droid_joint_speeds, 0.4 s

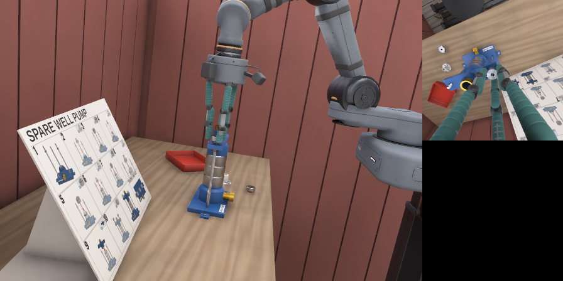R joints -4 -14 22 103 -18 65 -22, 550 118 214, 0 0 -100, -39 92 0, 28. Torso joints 801. Base. Camera 461 1018 410, 11 -97 -23, -98 -14 13

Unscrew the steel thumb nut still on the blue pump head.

[0.23, -0.32, 0.04, -0.06, -0.01, 0.03, -1.82, 0.82, 0.000, 0.000, 0.000, 0.000]
